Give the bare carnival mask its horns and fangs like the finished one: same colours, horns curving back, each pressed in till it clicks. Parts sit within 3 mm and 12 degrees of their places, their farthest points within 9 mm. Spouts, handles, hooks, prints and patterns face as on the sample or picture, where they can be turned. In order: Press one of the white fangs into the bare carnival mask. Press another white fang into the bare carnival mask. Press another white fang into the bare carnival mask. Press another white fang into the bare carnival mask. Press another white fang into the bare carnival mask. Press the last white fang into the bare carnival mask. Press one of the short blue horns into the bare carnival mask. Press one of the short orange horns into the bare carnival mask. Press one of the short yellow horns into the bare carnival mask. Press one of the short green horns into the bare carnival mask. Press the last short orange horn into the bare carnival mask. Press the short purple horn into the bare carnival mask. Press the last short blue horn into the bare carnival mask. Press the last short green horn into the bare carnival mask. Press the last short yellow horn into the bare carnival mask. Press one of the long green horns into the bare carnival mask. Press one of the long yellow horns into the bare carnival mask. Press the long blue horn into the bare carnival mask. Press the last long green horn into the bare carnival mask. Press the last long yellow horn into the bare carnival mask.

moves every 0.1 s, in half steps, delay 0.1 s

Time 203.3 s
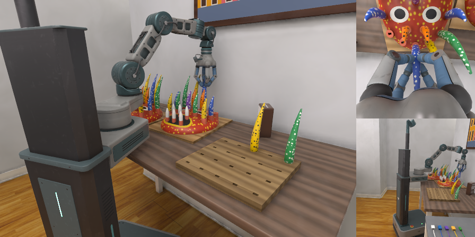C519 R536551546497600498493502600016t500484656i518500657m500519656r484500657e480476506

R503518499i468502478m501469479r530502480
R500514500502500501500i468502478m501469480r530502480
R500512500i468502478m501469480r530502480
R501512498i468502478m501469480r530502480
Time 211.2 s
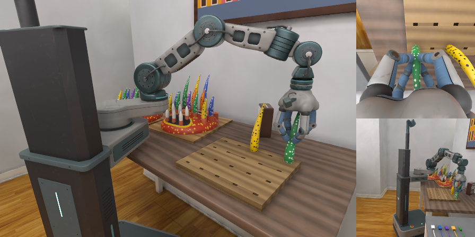C519 R591573411499600500502500600017t500483656i519500657m500519657r483500657e526490435

R503440513499500497500
R504428531
R510432556
R513452581
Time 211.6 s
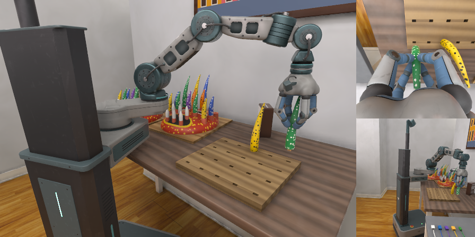C519 R592560415501600499502501600017t500483656i519500657m500519657r483500657e524486438

R510472599502498501500
R503484609502496501500
R490492609
R477494607500498500500
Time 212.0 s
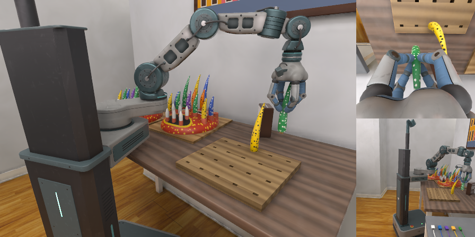C519 R593555437500600500500500600017t500483656i519500657m500519657r483500657e523483448

R465492604500496500500
R458492600
R455492598500498500500
R450492598500498500500
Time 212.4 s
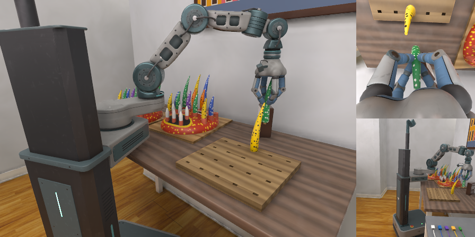C519 R585553459501600500498500600017t500483656i519500657m500519657r483500657e515478461

R446492598499496502500
R443492594
R441492594502496501500e450486551
R442492592e449488548
